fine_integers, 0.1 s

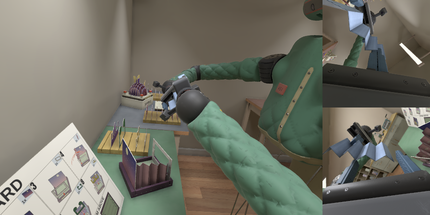R 597 -42 300, 0 100 1, 60 1 -80, 92. L 587 40 370, 1 -100 -1, 50 0 87, 0. Camera 694 681 519, -6 -94 -33, -100 3 8
59692,-4154,29993,-15005,-5033,-5024,9242,58689,4017,37001,15392,4149,-4025,4

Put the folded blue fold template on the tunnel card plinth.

59303,-4219,30411,-15153,-4545,-4526,9242,58675,4021,37008,15395,4158,-4034,0
